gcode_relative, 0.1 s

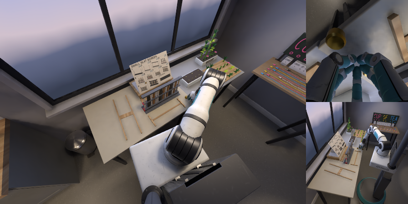R 472 -480 29, 27 5 -96, 95 17 28, 11, tips 0 -14 147, 12 -4 146, 8 11 147, -8 11 147, -13 -4 147. Base. Camera 7 154 1015, 50 -22 -83, -41 -91 0

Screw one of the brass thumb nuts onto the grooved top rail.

G91 G1 X-0.8 Y0.0 Z10.0 A0.0 B0.0 C0.0 S28.4
M100 (thumb) 0.0 -3.3 -0.1
M100 (index) 3.9 -1.3 0.3
M100 (middle) 2.4 2.5 0.4
M100 (ring) -2.4 2.6 0.4
M100 (little) -3.9 -1.3 0.9
